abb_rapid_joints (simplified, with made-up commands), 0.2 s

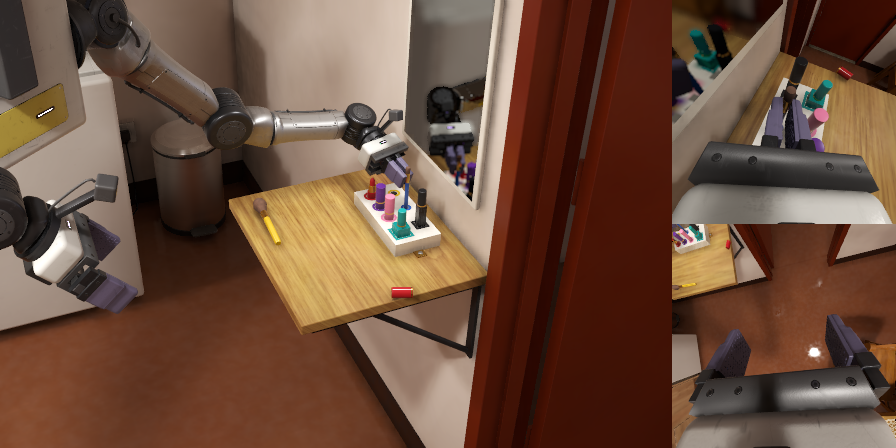R joints 58 55 -36 118 -93 79 2, 505 -226 1319, 38 56 -74, 80 -59 -4, 94. L joints 14 35 47 43 84 -75 84, 452 674 945, 88 -33 -34, -36 -93 0, 8. Torso joints 518. Base. Camera 1188 -824 2016, -42 69 -58, 85 52 1
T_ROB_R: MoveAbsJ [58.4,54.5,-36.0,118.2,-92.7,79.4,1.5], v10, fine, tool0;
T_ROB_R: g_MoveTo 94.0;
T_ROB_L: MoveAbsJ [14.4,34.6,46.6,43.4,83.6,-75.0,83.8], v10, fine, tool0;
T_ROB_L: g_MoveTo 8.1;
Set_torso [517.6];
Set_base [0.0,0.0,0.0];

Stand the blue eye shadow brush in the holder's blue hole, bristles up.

T_ROB_L: MoveAbsJ [15.2,35.0,46.5,41.0,83.6,-74.8,82.1], v50, fine, tool0;
T_ROB_L: g_MoveTo 5.5;
